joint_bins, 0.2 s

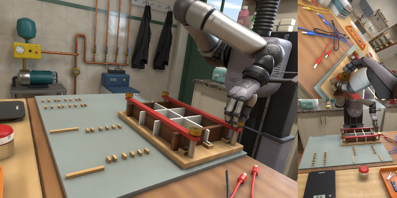R joints 118 -3 77 121 76 83 -55, 319 150 98, 0 0 -100, 100 3 0, 29, tips 14 18 104, 20 60 105, 5 59 105, -8 35 51. Torso joints 756. Base. Camera 796 428 261, -54 -80 -25, -84 53 12

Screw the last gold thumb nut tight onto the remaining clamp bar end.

126 157 121 142 107 77 52 85 127 129 128 128 128 128 128 128 128 128 128 128 128 128 128 128
